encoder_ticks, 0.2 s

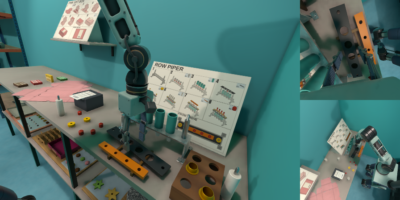R joints 10 41 -25 118 37 28 36, 394 -219 847, 1 0 -100, -99 15 -1, 62. Torso joints 398. Base. Camera 89 -453 1165, 79 48 -39, 54 -83 8
2163,2519,1762,3389,2472,2370,2454,62,398,0,0,2048

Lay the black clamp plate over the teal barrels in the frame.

2165,2534,1768,3386,2478,2356,2452,62,398,0,0,2048
